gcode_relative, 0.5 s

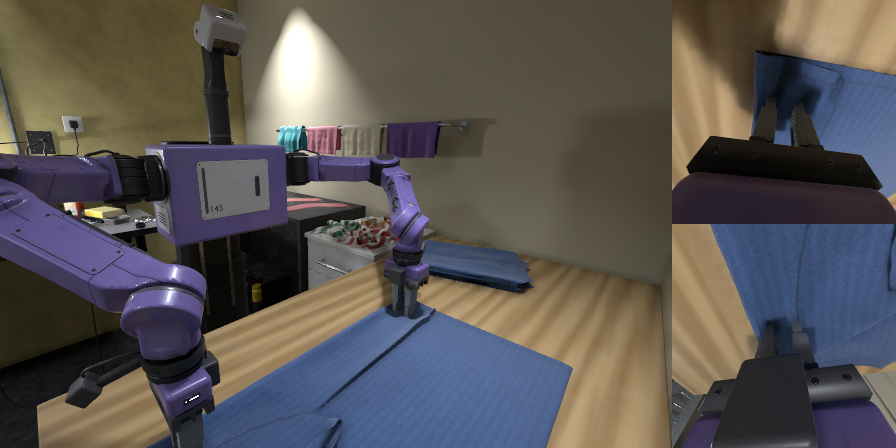R 551 -296 841, 0 0 -100, 100 0 0, 24. L 548 213 838, 0 1 -100, 100 0 0, 24. Base. Camera 915 -375 1230, -69 67 -26, 69 72 1

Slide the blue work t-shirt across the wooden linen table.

T1 G91 G1 X0.2 Y0.0 Z-0.6
T2 G91 G1 X0.0 Y0.1 Z-0.8
